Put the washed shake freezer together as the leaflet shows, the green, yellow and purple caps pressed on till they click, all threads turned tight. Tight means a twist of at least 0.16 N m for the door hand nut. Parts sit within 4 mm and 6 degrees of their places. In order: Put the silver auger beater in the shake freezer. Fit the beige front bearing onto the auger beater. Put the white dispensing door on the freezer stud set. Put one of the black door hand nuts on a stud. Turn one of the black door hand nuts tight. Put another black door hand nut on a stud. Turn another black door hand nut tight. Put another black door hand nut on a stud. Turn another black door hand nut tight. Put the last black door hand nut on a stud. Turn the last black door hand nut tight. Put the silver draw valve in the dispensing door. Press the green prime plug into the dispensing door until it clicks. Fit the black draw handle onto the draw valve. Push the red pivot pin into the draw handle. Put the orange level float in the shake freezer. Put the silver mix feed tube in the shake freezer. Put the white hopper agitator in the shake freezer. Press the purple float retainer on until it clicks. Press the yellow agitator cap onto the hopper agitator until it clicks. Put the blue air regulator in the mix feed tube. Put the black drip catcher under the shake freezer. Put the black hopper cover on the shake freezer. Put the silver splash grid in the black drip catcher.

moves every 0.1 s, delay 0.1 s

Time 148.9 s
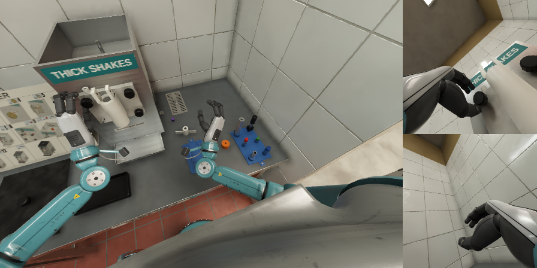C556 R503600349464500593572436527036t515522625i524572626m507572625e566607267 L410573328465501594508600502038t514481625i524429625m506428625e394590220

L501486500t506491498
L506486502t506490498
L511490504t508490498
L513494504t509494499
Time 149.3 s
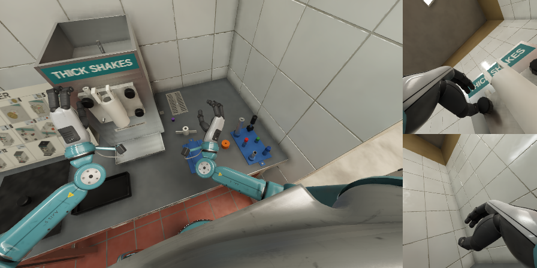C556 R503600349464500593572436527036t515522625i524572626m507572625e566607267 L410569329464500593507600503030t511473623i524429625m506428625e393589221

L514500505
L512506505t508504502
L507510504t503508502
L503512502t500510503
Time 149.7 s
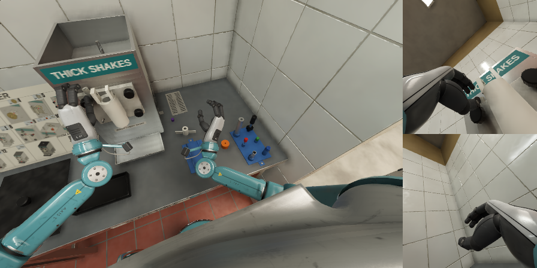C556 R503600349464500593572436527036t515522625i524572626m507572625e565607267 L415569330465500594508600503025t523468622i524429625m506428625e396591224

L499513501t497512503
L494512499t495512502
L490509497t494510501
L487505496t492508500
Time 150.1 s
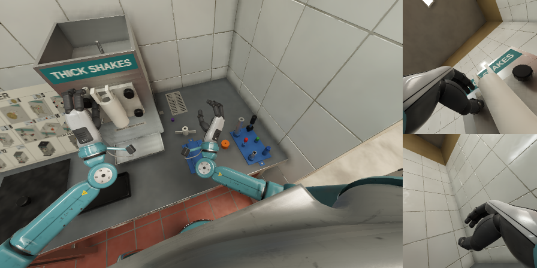C556 R503600349464500593572436527036t515522625i524572626m507572625e565607267 L413574330465500594508600503039t523482625i524429625m506428625e396591223

L487500496t491504500
L489495497t490499500
L492491497t493495500
L496489499t495493499
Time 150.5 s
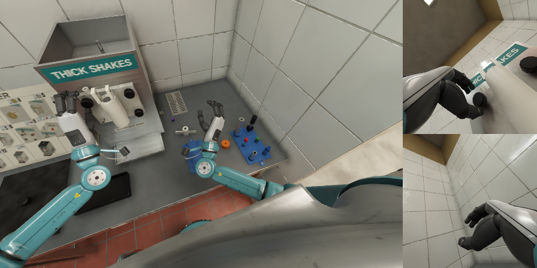C556 R503600349464500593572436527036t515522625i524572626m507572625e565607267 L409573329465500594508600503043t512486625i524429625m506428625e394589221

L500489500t499492499
L504490501t502492499
L508491503t504492499
L512494504t507492500
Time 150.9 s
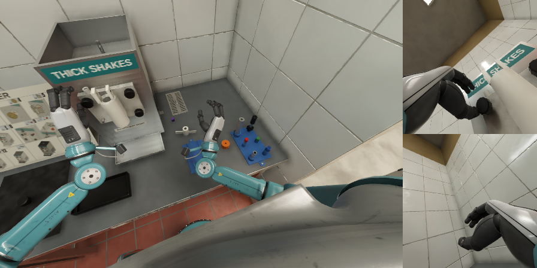C556 R503600349464500593572436527036t515522625i524572626m507572625e566607267 L410569329464500593508600503038t506481624i524429625m506428625e394589221

L514499505t511492500
L514505505
L511511505t513502502
L506515504t511509503
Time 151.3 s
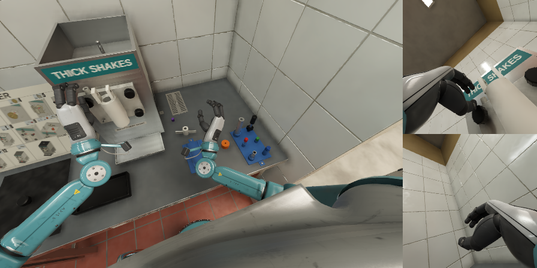C556 R503600349464500593572436527036t515522625i524572626m507572625e565607267 L415569330465499594508600504021t517464622i524429625m506428625e396591223

L500516503t507514503
L494515501t502517503
L490512499t497517502
L488507497t496514502
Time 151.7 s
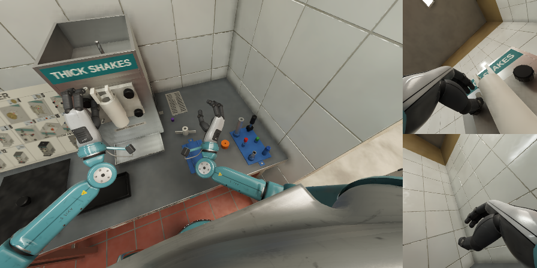C556 R503600349464500593572436527036t515522625i524572626m507572625e565607267 L414574330465500594508600503034t526478624i524429625m506428625e396591223

L487501496t491509501
L488496496t490504500
L491493497t489498499e491492497
L496490499t492494499
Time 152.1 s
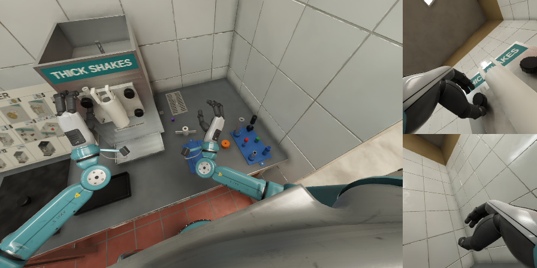C556 R503600349464500593572436527036t515522625i524572626m507572625e565607267 L409573329465500594508600503046t516489625i524429625m506428625e394589221

L501489500t495491499
L504489501t499490500
L508491503t503488500
L511495504t506487500
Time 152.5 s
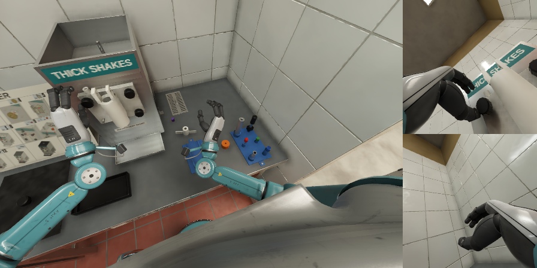C556 R503600349464500593572436527036t515522625i524572626m507572625e566607267 L410569329464500593508600503043t505486624i524429625m506428625e393589222

L514499504t510487500
L515502505t514486500
L515506505t517486500
L513508504t523486500
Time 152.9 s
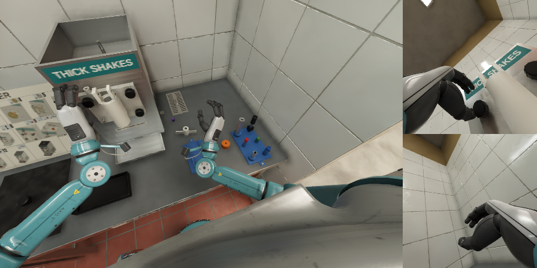C556 R503600349464500593572436527036t515522625i524572626m507572625e566607267 L413571330463500593507600503035t497478622i524429625m506428625e396590223

L510510503t526488500
L507511501t528491500
L504510500t529494500
L505510501t529498500
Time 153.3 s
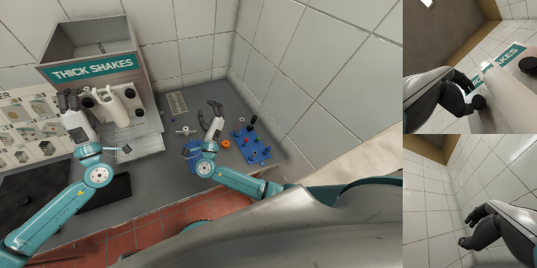C556 R503600349464500593572436527036t515522625i524572626m507572625e566607267 L411574330464499593507600503026t505469622i524429625m506428625e396590223

L508513502t527501501
L509510503503501490500t527499499
L504504502509500476500t515496498
L500503500512500466500t497503501
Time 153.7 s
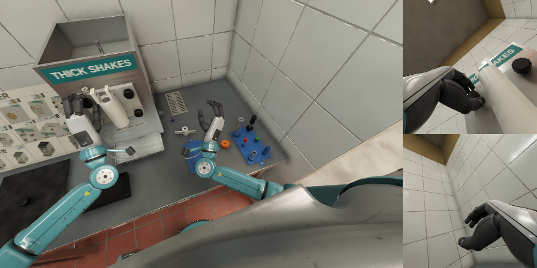C556 R502600349464500593572436527036t515522625i524572626m507572625e565607267 L412577330465500594523597508028t534472622i524429625m506428625e400594224

L499502500513500463500t487506502
L500501500514500463500t485506502e528514511
L501501500514500463500t487504501
L501500500510499472500
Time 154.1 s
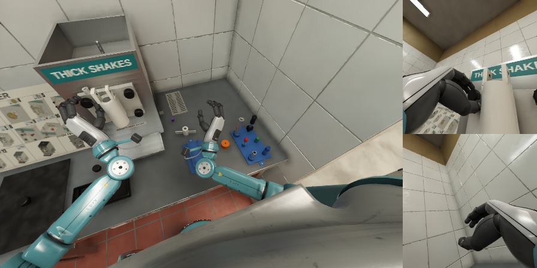C556 R503600349464500593572436527036t515522625i524572626m507572625e565607267 L412578330466500594569567525034t520477624i524429625m506428625e412600228

L500500500505499486500
hold
hold
hold
hold
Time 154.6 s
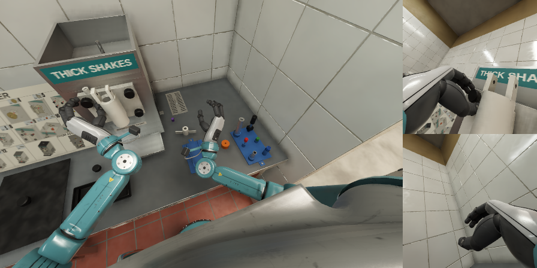C556 R503600349464500593572436527036t515522625i524572626m507572625e565607267 L412578330465500594577557529035t516478624i524429625m506428625e416601229

hold
L500498500
hold
hold
hold
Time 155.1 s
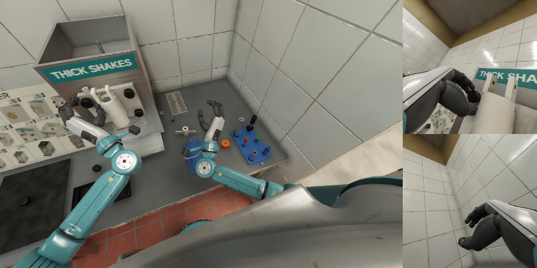C556 R503600349464500593572436527036t515522625i524572626m507572625e565607267 L412577330465500594577557529035t516478624i524429625m506428625e416601229

Lt499494500i500503501m500504501
hold
Li500504500m500505500
Lt500500499i500506500m500506500
Lt500501500i500506500m500506500
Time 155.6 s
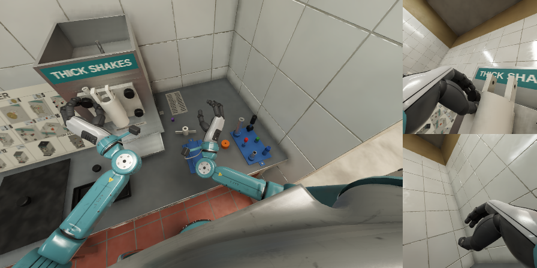C556 R503600349464500593572436527036t515522625i524572626m507572625e565607267 L412577330465500594577557529027t515475625i524433625m506433625e415601229

Li500505500m500505500
Li500500499
Lt501487497i499506498m500505497
Lt502475492i498512496m500510495
Lt503471490i498515496m499512494
L501500500496500509500
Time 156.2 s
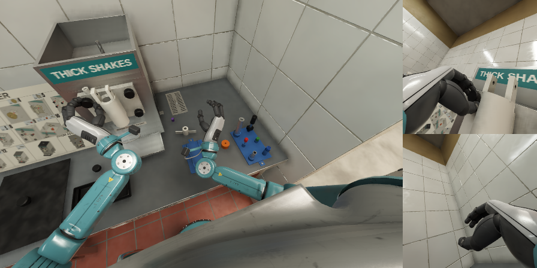C556 R503600349464500593572436527036t515522625i524572626m507572625e565607267 L412577330465500594577557529022t515473624i524436625m506437625e416601229

L500500499491500524500t502473490i498516495m499513494
L500500499487500536500t502473490e469487491
L500500500485500540500t503471489i497517494m500514494
L500500500485501540500t503470489
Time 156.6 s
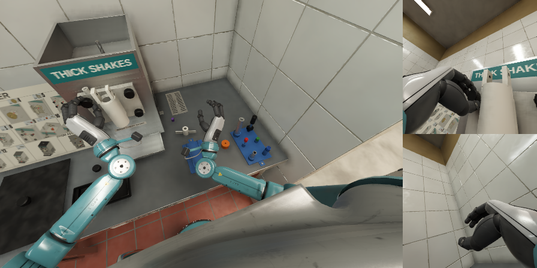C556 R503600349464500593572436527036t515522625i524572626m507572625e565607267 L412577330465500594549585519021t515473624i525436626m505438625e405596226

L500500499485501539500
L500500499485500539500
L500500500485500540500
L500501500489500531500
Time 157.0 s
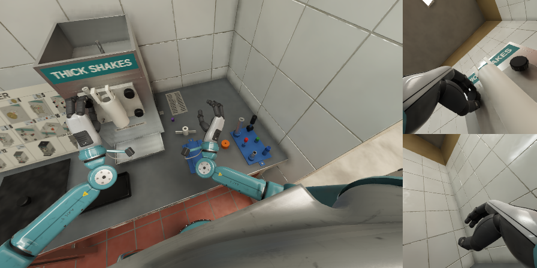C556 R503600349464500593572436527036t515522625i524572626m507572625e565607267 L412577330465500594493600497021t515472624i524436626m506438625e392588221

L500501499494501515500
hold
hold
Lt502477492i497514495m500511495
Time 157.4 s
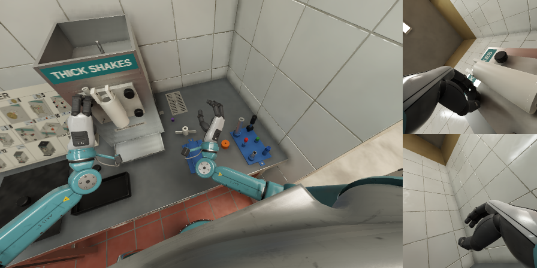C556 R503600349464500593572436527036t515522625i524572626m507572625e565607267 L412577330465500594472595489021t515472624i524436626m506437625e389585219

Lt500492498i499505499m500504499
Lt500501500i500499500m500499500
Lt500501500i500499500m500499500
Lt500502500i500499500m500499500
Lt500502500i500499500m500499500
Lt500505500i500495499m500495499
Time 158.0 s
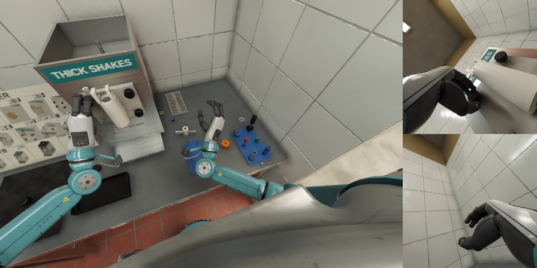C556 R503600349464500593572436527036t515522625i524572626m507572625e565607267 L412577330465501594472596489026t515475624i525433626m506434626e389585219

Lt500504500i499494499m500493499
Lt500502500
Li500499500m501498500
L500499500502500497500i500501500
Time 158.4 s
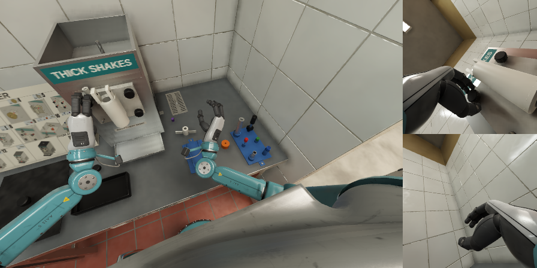C556 R503600349464500593572436527036t515522625i524572626m507572625e565607267 L412577330465501594473596489036t515478624i524427625m506428625e389585219

L500499501506500484500
L500500501511500469500e521518511
L500501500514499461500
L500501500515499460500
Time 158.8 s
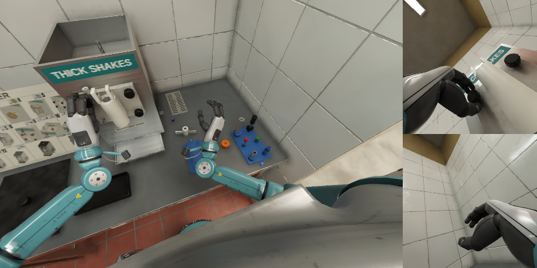C556 R503600349464500593572436527036t515522625i524572626m507572625e565607267 L412577330466500594511599503035t515478624i524428625m507428625e397591223

L500500500515499461500
L500500500514500461500
L500500500514500460500e530513511
L500500499514499463500
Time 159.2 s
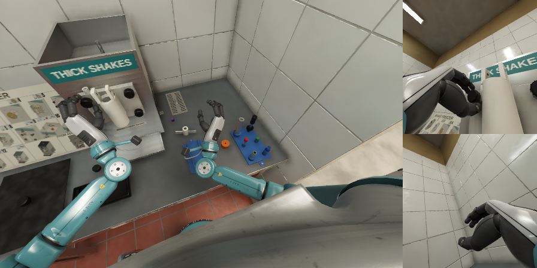C556 R503600349464500593572436527036t515522625i524572626m507572625e565607267 L412577330466500594563574523035t515478624i524428625m507429625e410599228

L501500500509499477500
hold
L499500500500500499500
hold
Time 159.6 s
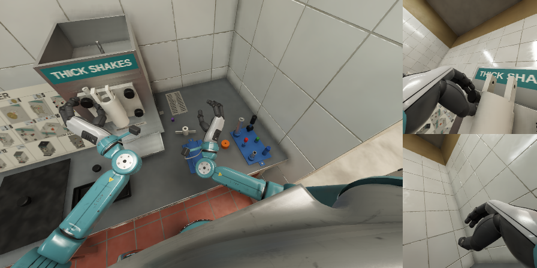C556 R503600349464500593572436527036t515522625i524572626m507572625e565607267 L412577330465500594577557529035t515478624i524428625m507429625e415601230

hold
Lt500498500i500502500m500502500
Lt500496500i500505500m500505500
Lt500496500
Lt500496500i500505500m500505500
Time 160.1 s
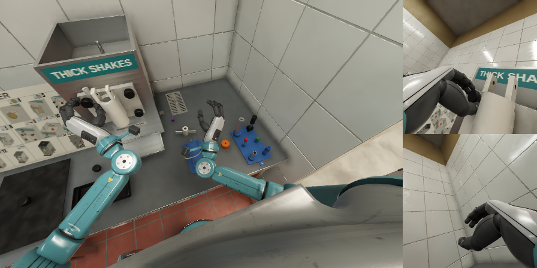C556 R503600349464500593572436527036t515522625i524572626m507572625e565607267 L412577330465500594577557529028t515475624i524432625m507432625e415601229

Lt500501500i500505500m500505500
L500500500i500505500m500505500
Li500499500m500505500
Lt501493499i499503499m500502499
Lt502480495i498509497m499507496
Lt502476493i498512496m499509495
